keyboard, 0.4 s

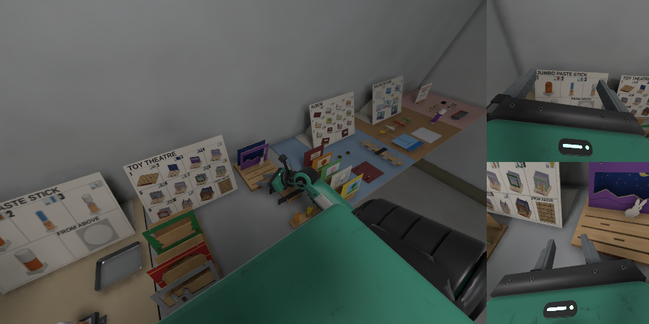R 89 596 463, -68 60 42, 56 6 83, 46. L -655 247 18, -38 29 88, 92 5 39, 110. Base. Head -30 46. Camera 730, 0 72 70, 100 0 0

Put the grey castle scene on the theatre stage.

R> a36 r14 s75 k3 q16 x6
